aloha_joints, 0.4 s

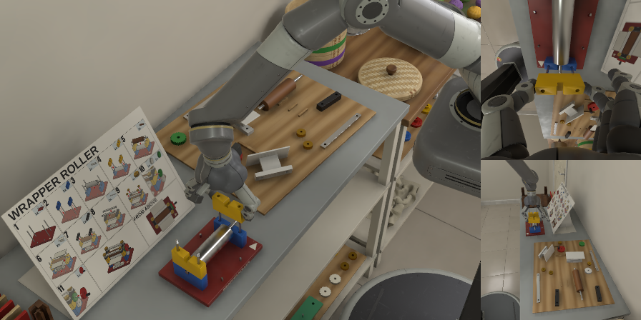R joints -42 47 -4 93 -20 55 37, 512 324 141, -3 -17 -99, 99 -16 0, 77, tips 0 -53 176, 30 94 176, 0 47 178, -30 103 173. Torso joints 912. Base. Camera -48 1265 1397, 34 -61 -71, -88 -47 -2
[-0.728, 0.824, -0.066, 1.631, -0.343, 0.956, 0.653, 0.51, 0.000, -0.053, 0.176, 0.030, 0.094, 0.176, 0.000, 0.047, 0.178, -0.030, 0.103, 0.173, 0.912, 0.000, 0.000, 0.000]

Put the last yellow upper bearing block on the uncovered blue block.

[-0.729, 0.896, -0.065, 1.616, -0.324, 0.882, 0.686, 0.41, 0.000, -0.027, 0.172, 0.030, 0.094, 0.176, 0.000, 0.007, 0.168, -0.030, 0.109, 0.170, 0.912, 0.000, 0.000, 0.000]
